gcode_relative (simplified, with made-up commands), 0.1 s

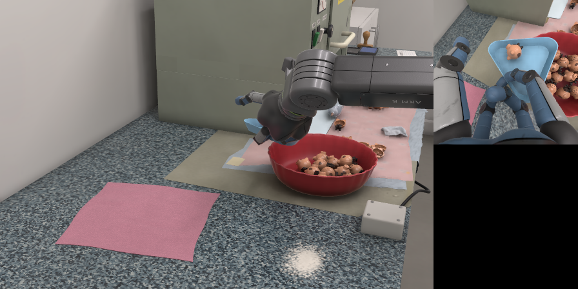R 532 209 877, 46 -62 -64, -75 12 -65, 50, tips 0 -86 147, 7 1 143, 0 -21 94, -5 1 143. Camera 265 1144 1256, 34 -86 -39, -93 -38 1

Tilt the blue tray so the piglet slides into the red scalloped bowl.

G91 G1 X0.0 Y0.0 Z0.0 A0.0 B0.0 C0.0 S49.1
